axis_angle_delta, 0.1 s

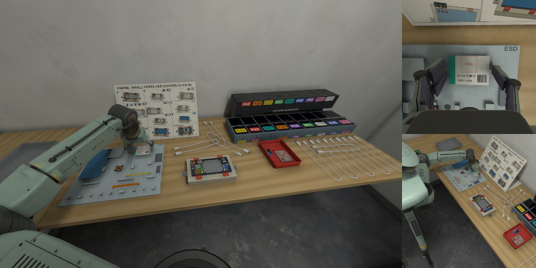R 779 209 34, 35 6 -94, 1 -100 -6, 89. Base. Camera 241 -12 518, 78 -11 -62, -14 -99 0

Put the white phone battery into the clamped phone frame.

position: 0.0 0.0 0.0; gripper: 7.5
